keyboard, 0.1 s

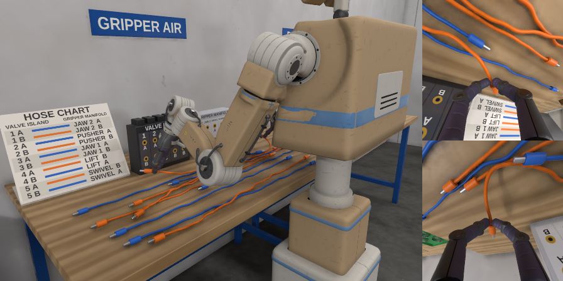R 237 349 1344, -10 90 43, -98 0 -22, 2, tips 0 -12 147, 0 6 148. L -196 351 931, -42 90 11, -26 0 -97, 2, tips 0 7 147, 0 -11 148. Base. Camera 416, -1 27 96, 100 3 0

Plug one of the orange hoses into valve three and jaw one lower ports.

R> x2 L> x2 B 0 4 0.0
